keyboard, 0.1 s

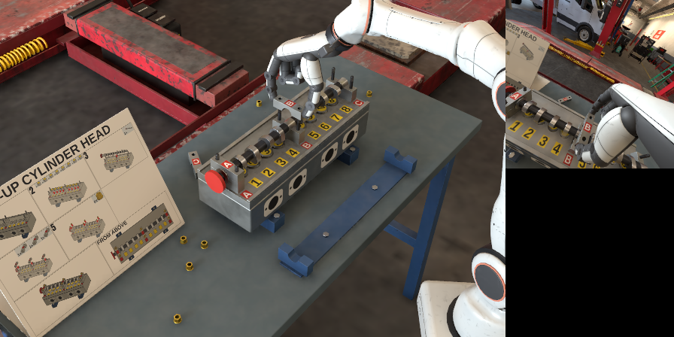R 86 950 1231, -11 98 -14, -76 0 65, 49, tips 21 19 176, 21 114 178, 9 64 89, -15 61 79, -31 59 72. Base. Camera 1178, 0 68 73, 100 0 0

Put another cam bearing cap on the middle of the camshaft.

> f1 x15
